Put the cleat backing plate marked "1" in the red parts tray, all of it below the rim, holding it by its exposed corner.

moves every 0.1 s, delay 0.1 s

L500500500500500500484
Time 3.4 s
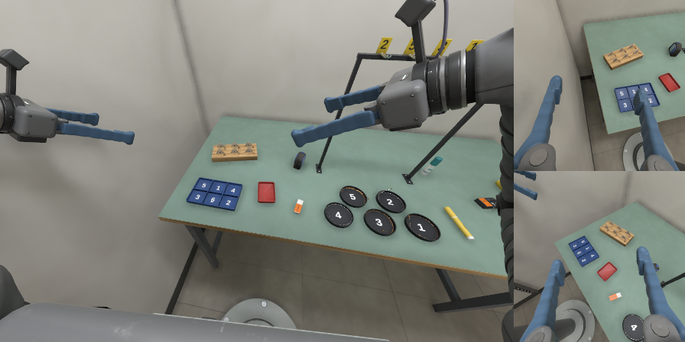C547 R528546328439558554562492578124e627567290 L404564348530563572588511453124e445470278

L507504503500503500500
L517509508499507500469
L529517516498511501500
L539524523497514501460
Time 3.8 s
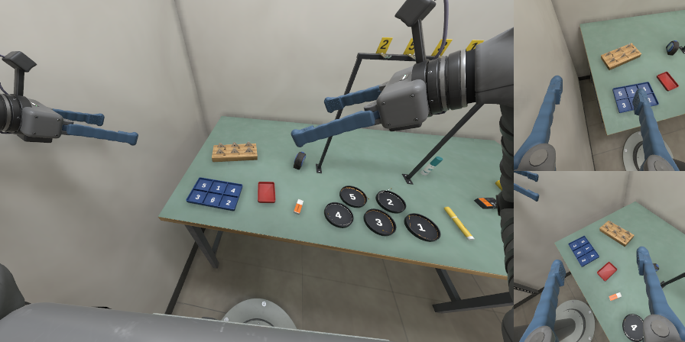C547 R528546328439558554562492578124e627567290 L407565350533563570586511450115e445471278

L546528529497516501474
L548531533497517501478
L547532536497517501500
L544533539497517501483
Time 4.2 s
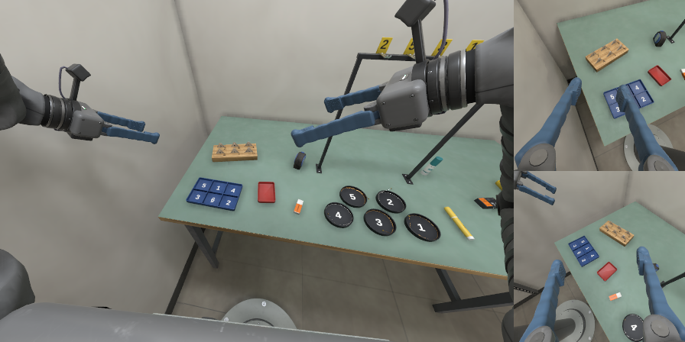C547 R528546328439558554562492578124e627567290 L421574359544566561575510435061e447475287

L542534542497517501500
L539534544497517501484
L537534545497517501500
L535534546498517501500e508545542
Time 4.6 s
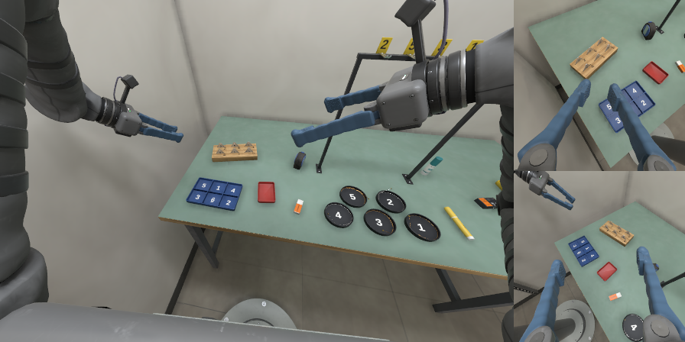C547 R528546328439558554562492578124e627567290 L434585372553569549561508421030e449484299

L532535548498517501500e515554544
L531536548498517501500e515560543
L530537548497517501500e512565541
L529537548497517501500e508569538
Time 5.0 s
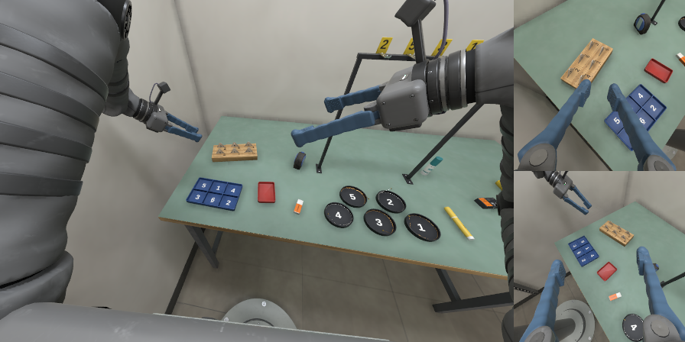C547 R528546328439558554562492578124e627567290 L444596388561571535545506411030e452500312

L528539547498516501500e506576535
L529541546498516501500e501582531
L529541540498517501500e494582526
L529540532498517501500e485579520
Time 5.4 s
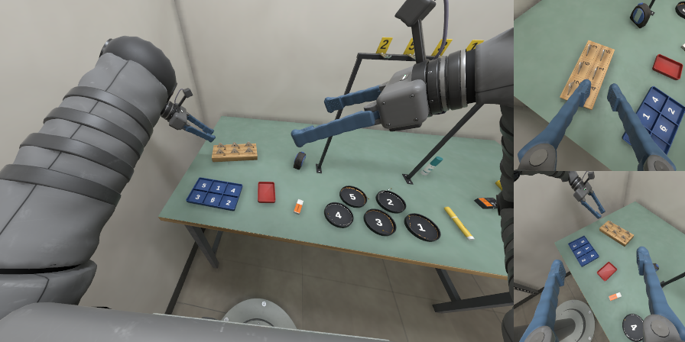C547 R528546328439558554562491578124e627567290 L453608403565573521527503404030e453523324

L527536522498516501500
L523530513499513501500
L517521507499509500500
L509512503
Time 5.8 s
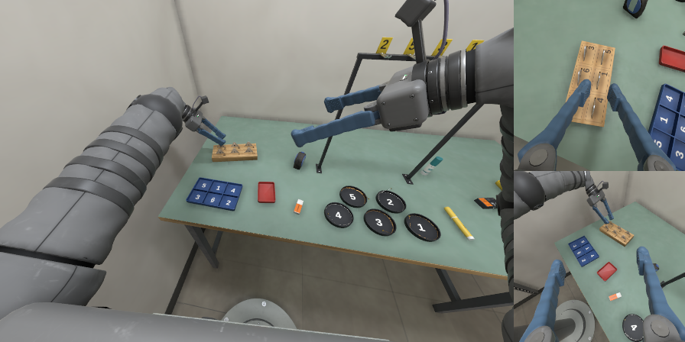C547 R528546328439558554562492578124e627567289 L462619410566574507510500401030e447547330

hold
hold
hold
hold
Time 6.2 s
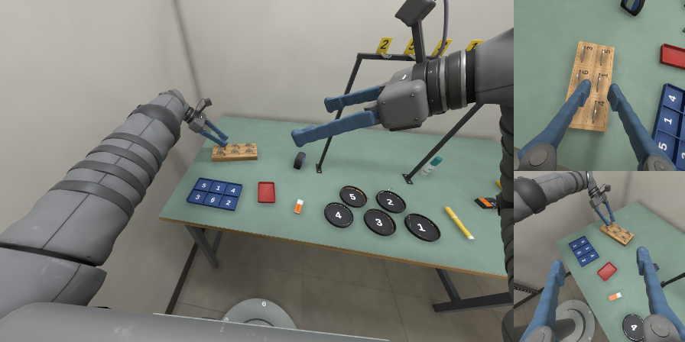C547 R528546328439558554562492578124e627567290 L463621410567574505507500400030e444552330

hold
Le505505500
Le508511500
Le510516499
Le509519499
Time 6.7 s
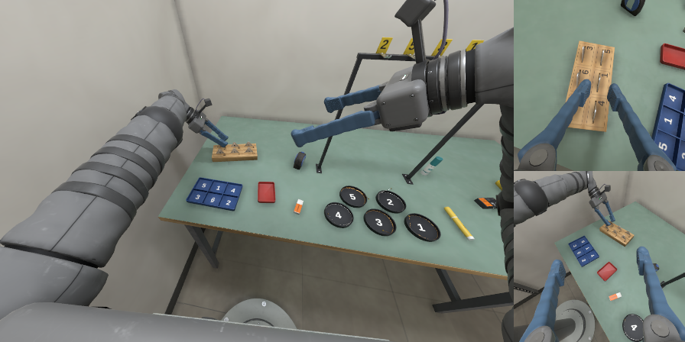C547 R528546328439558554562492578124e627567290 L463621410567574505508500400030e445553330

Le508520499
Le507521498
Le505521498
Le503522498
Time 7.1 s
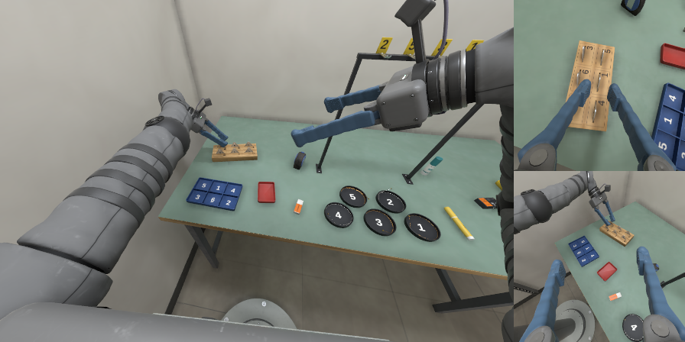C547 R528546328439558554562492578124e627567290 L463621410567574505508500400030e448559330

Le501522497
Le498522497
Le496521497
L500500500e494521497
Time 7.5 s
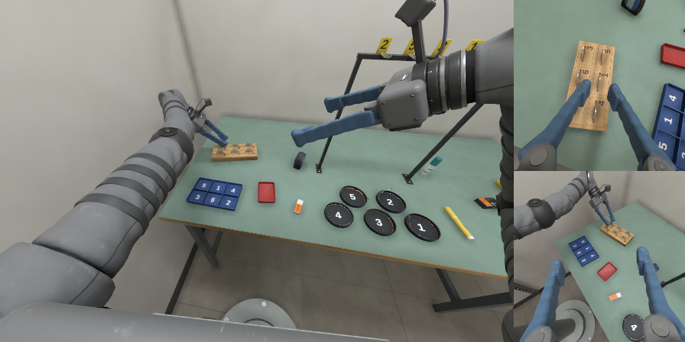C547 R528546328439558554562492578124e627567290 L463621410566575505508500400030e449566329

Le493520497
Le492520497
Le490519496
Le489518496
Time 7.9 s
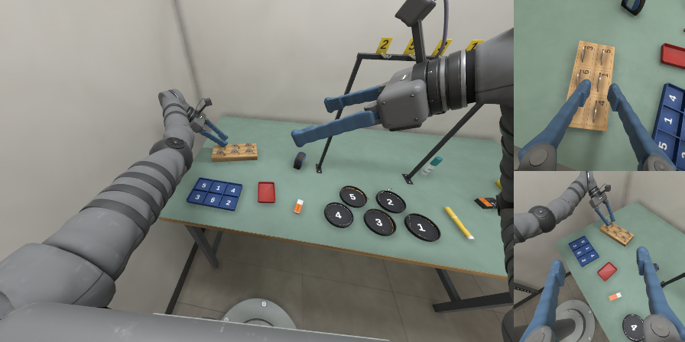C547 R528546328439558554562492578124e627567290 L463621410566575505508500400030e447572328

Le488516496
Le486515497
Le486514497
Le485512497
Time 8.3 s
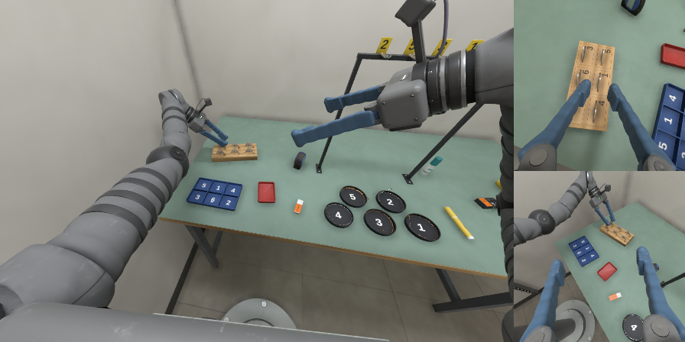C547 R528546328439558554562492578124e627567290 L463621410566575505508500400030e443577327

Le484511497
Le483509497
Le484508497
hold
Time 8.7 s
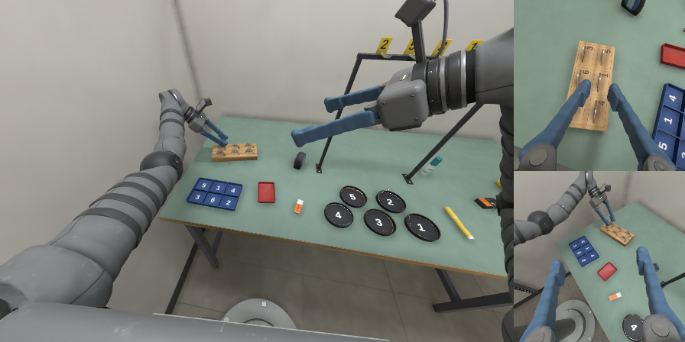C547 R528546328439558554562492578124e627567290 L463621410566575505508500400030e438580326

hold
hold
L501500500
hold
hold
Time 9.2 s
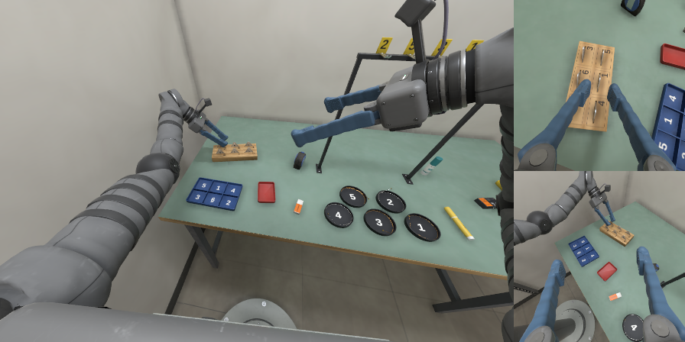C547 R528546328439558554562492578124e627567290 L463621410567574505508500400030e435582326

L508509500
L516519501e514505499
L523528501e522505499
L526530501e524503499
L523526501501500501500e520502499
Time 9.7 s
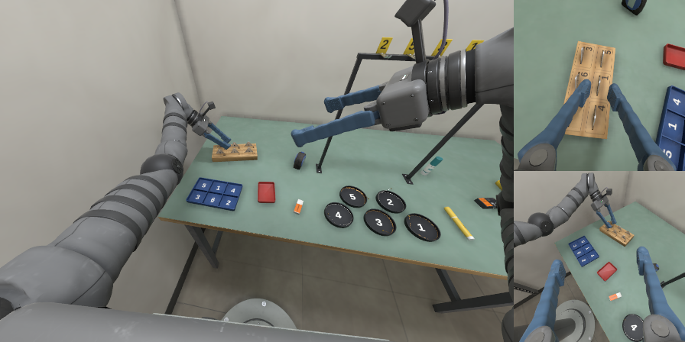C547 R528546328439558554562492578124e627567290 L467626411567574505508500400030e439583325

L517520501e514501499
L510511501
hold
L502502500500500500500
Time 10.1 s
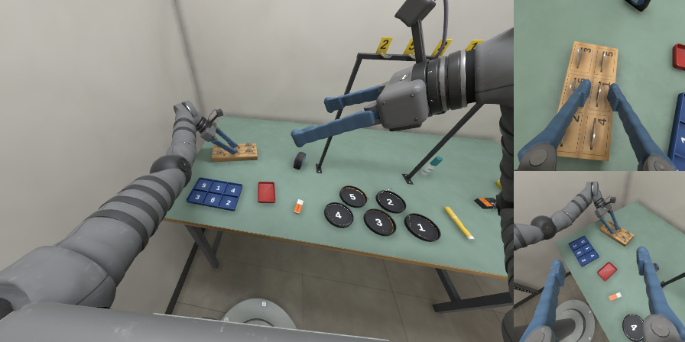C547 R528546328439558554562492578124e627567290 L473632411567574505507500400030e444583325

L500501500500500500470
hold
hold
hold
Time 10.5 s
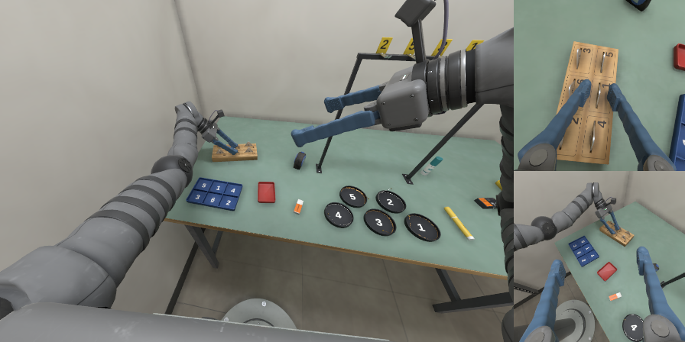C547 R528546328439558554562492578124e627567290 L474633411567574505507500400023e444583325

hold
hold
L500499500
L500495500
L500488500
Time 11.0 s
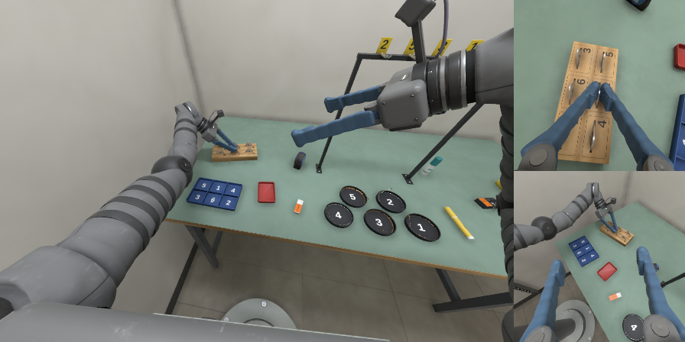C547 R528546328439558554562492578124e627567290 L474633411567574505507500400001e444583325

L500479500e506493502
L500472500
L501468500
L501466498
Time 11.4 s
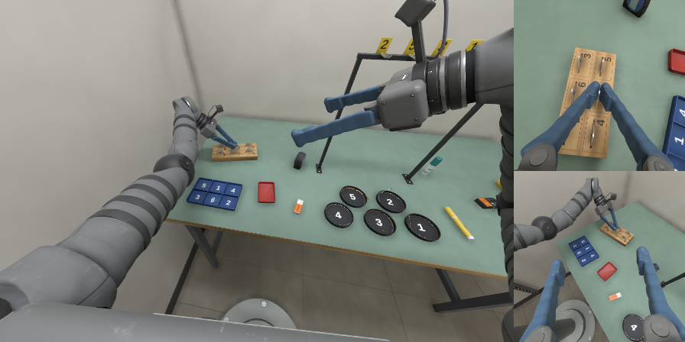C547 R528546328439558554562492578124e627567290 L473627411567574506508501400001e446582325

L505466492501498501500
L510469485503496502500
L515476479505494502500
L518483476506494502500
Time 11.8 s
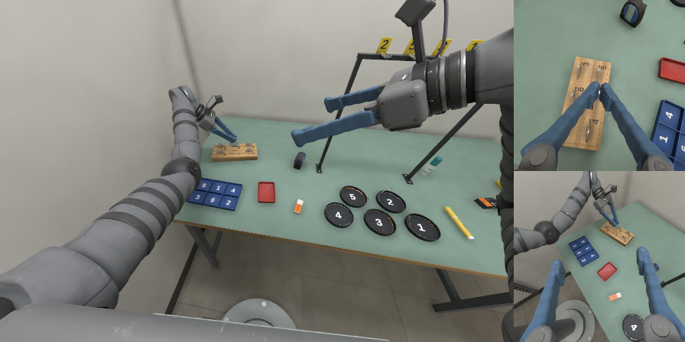C547 R528546328439558554562492578124e627567290 L475616408565576509511503401001e450585324

L519488475506494502500e522542475
L520491474506493502500
L522495470507492502500
L523498468508491502500e526540465
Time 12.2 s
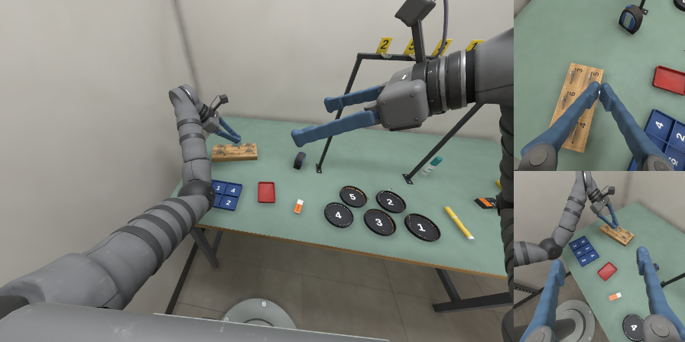C547 R528546328439558554562492578124e627567290 L480612401561576520519511402001e458598316

L518499475
hold
L504500494501499500500
L501501498
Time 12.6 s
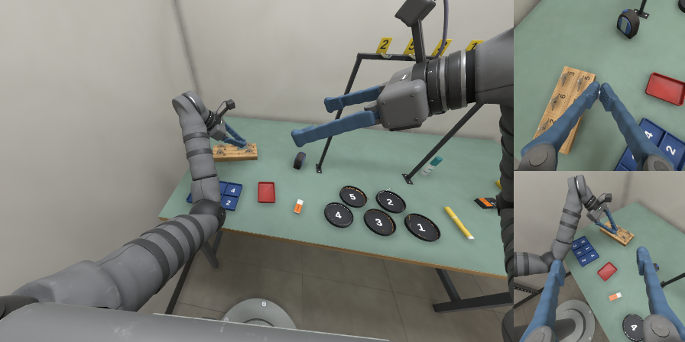C547 R528546328439558554562492578124e627567290 L486612394558576529525518405001e465608307

hold
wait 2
L499500500
L497498501501498501500e498502499
L494496503502495501500e496504498
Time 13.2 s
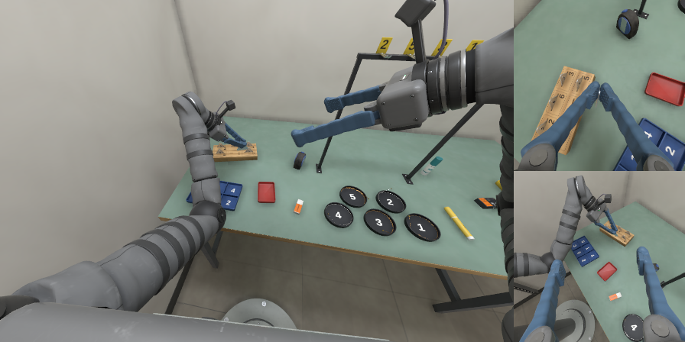C547 R528546328439558554562492578124e627567290 L486612393558576530525518405001e465609307

L491494505503491501500e494507496
L490492506504488501500e492510495
L489490506505486501500e490512493
L491488504506484501500e487515491
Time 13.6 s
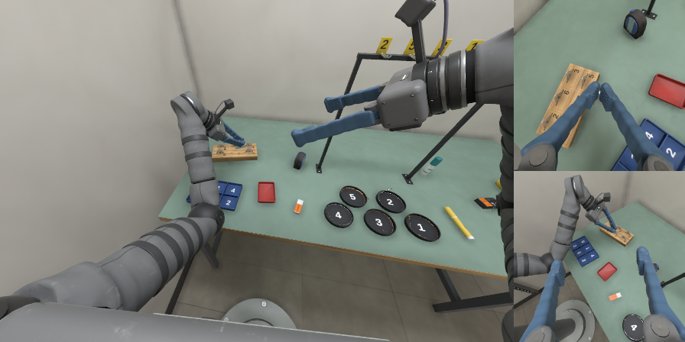C547 R528546328439558554562492578124e627567290 L483610395555575536532521408001e464611306

L494486503506482502500e484517490
L499487500507482502500e480518489
L507488496508482503500e475519488
L515493490508484503500e469520487
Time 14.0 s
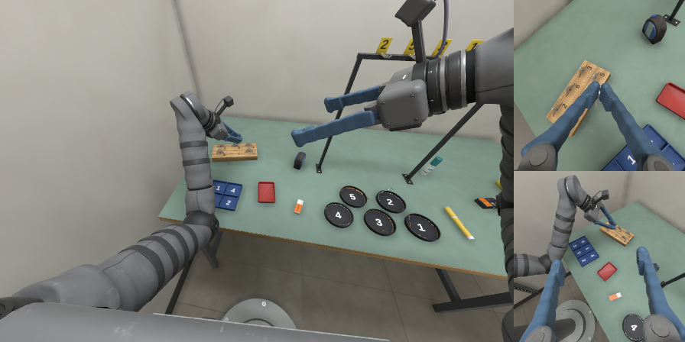C547 R528546328439558554562492578124e627567290 L481606396545574550549527417001e459616303

L523497484508486504500e463518488
L530504477508489504500e459516489
L534512471507492504500e457513490
L537519465507496503500e457510491
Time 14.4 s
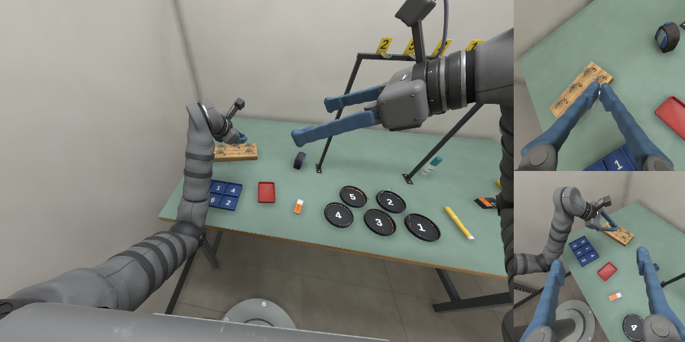C547 R528546328439558554562492578124e627567290 L487605392531571564560537429001e448622299

L538525460506499503500e457507492
L537529457505501503500e459504493
L534532454505503503500e463501494
L530533454504504503500e467500495
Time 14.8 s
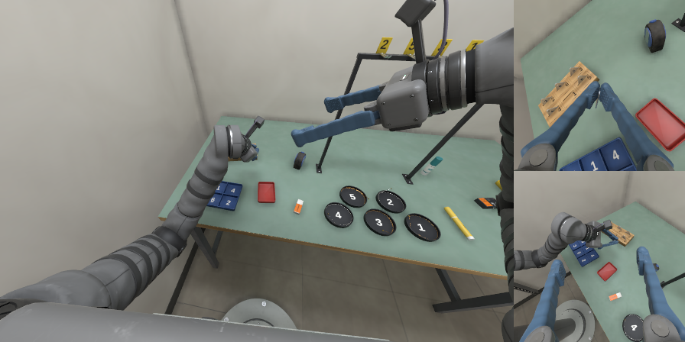C547 R528546328439558554562492578124e627567290 L499611380525567570561546435001e435624296

L525532456503505502500e472499495
L521529459503505502500e477498497
L516525464502504502500e481498498
L512521469502503502500e486498499
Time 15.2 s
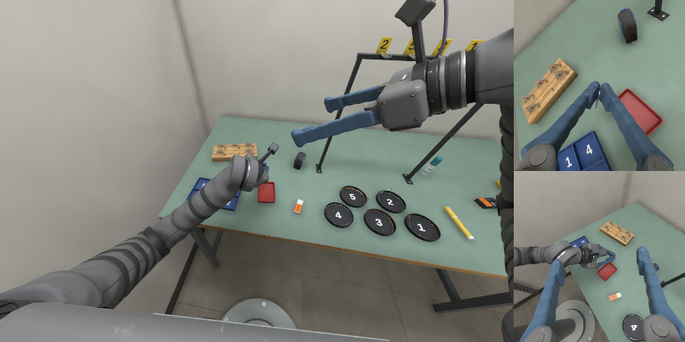C547 R528546328439558554562492578124e627567290 L508621366526564572557551435001e425624294

L509516476501503501500e490498499
L506512484e493499500
L504507490
hold
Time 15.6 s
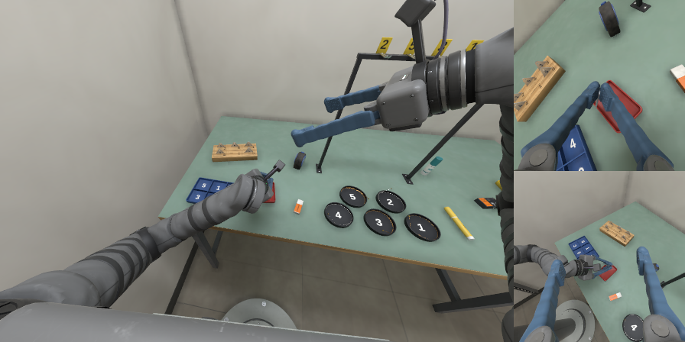C547 R528546328439558554562492578124e627567290 L511627358527563573554553434001e421624294

hold
hold
L500500500
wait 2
L500504500
L500511499
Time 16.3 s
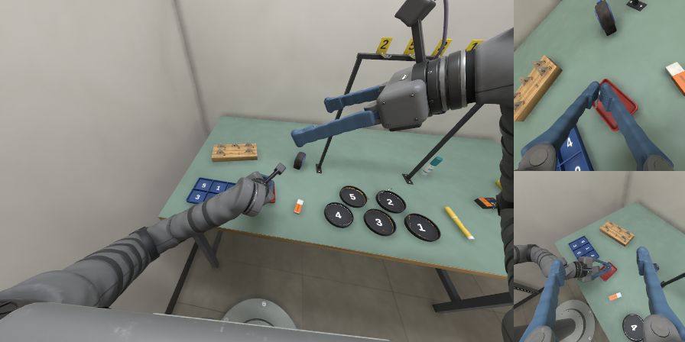C547 R528546328439558554562492578124e627567290 L511628356527563573554553434001e421624294

L500518498501500501500
L499521498
L499519499
L499515500
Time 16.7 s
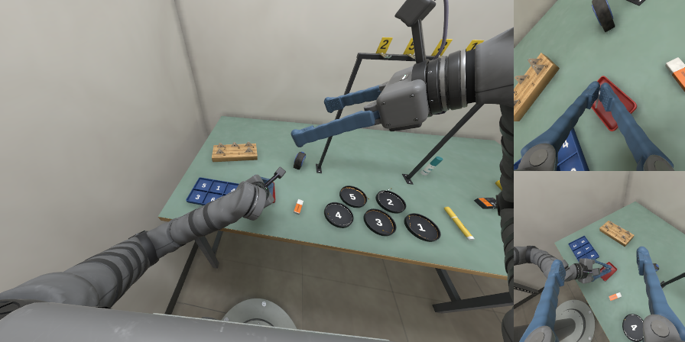C547 R528546328439558554562492578124e627567290 L511632356527563573553553434001e420626291

L500510500
L500506500
hold
hold
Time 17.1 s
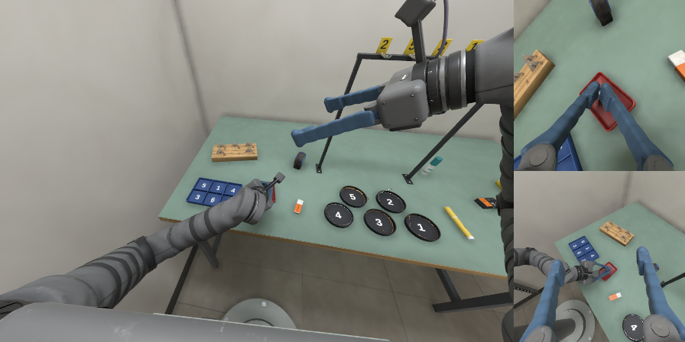C547 R528546328439558554562492578124e627567290 L511636356527563573553554434001e420628288

hold
L500500500500500500510
L500500500500500500508
hold
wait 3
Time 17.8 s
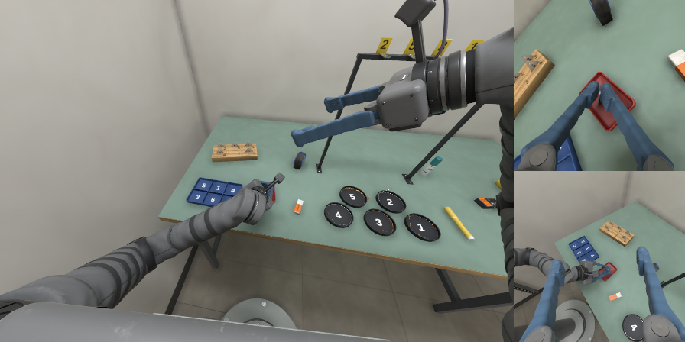C547 R528546328439558554562492578124e627567290 L511636356527563573553554434012e419628288

L501500499
L503501496
L506502493
L508503490
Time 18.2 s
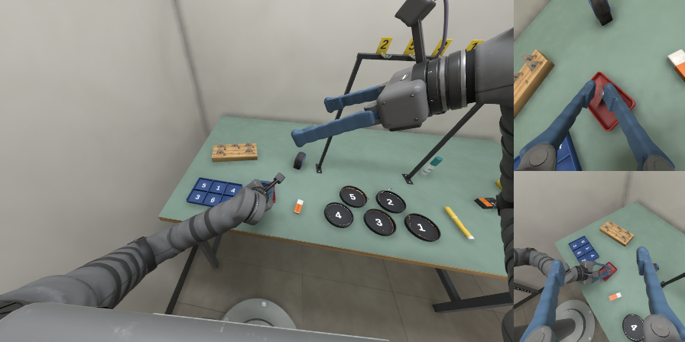C547 R528546328439558554562492578124e627567290 L511636356527563573553554434014e420628288

L509502489
L507495491
L505485493500500500540
L503469495500500500540e506487521
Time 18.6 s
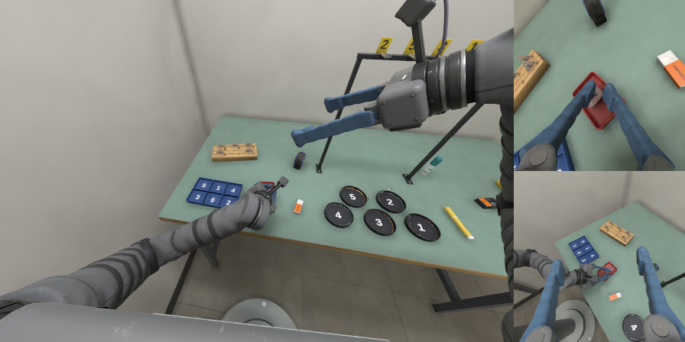C547 R528546328439558554562492578124e627567290 L514637352527563573553554434014e422629287

L501455496500500500540e507479531
L500444496499500500540e509471539
L500441497499501500540e510466542
L500447497499500500540
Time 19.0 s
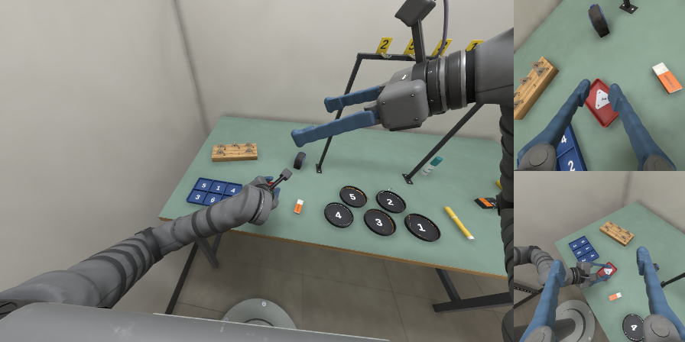C547 R528546328439558554562492578124e627567290 L515627351527562573553554435032e424624295

L500458498500500500540
L500474498500500500540
L500486499500500500540
L500495500500500500525
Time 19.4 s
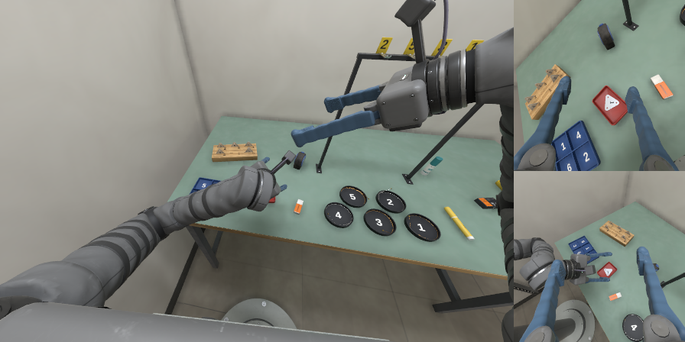C547 R528546328439558554562492578124e627567290 L515610350527563573553553434099e426614306

hold
hold
hold
hold
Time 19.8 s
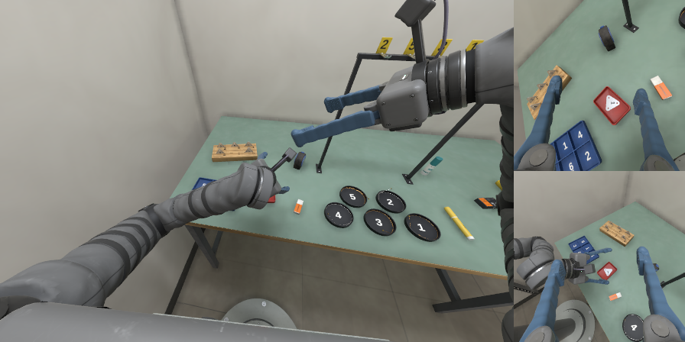C547 R528546328439558554562492578124e627567290 L515609350527563573553553434124e427613307

hold
hold
hold
hold
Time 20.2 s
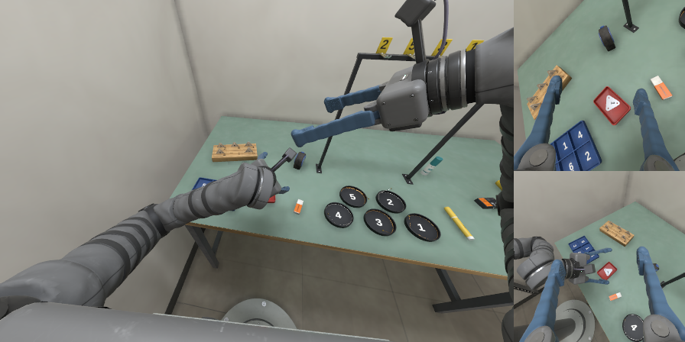C547 R528546328439558554562492578124e627567290 L515609350527563573553553434124e427613307

hold
hold
hold
hold
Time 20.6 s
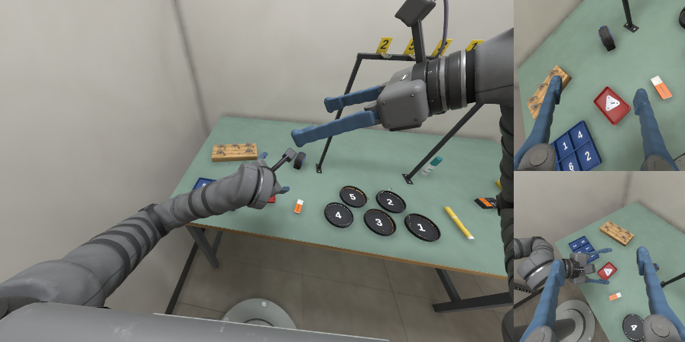C547 R528546328439558554562492578124e627567290 L515609350527563573553553434124e427613306

done
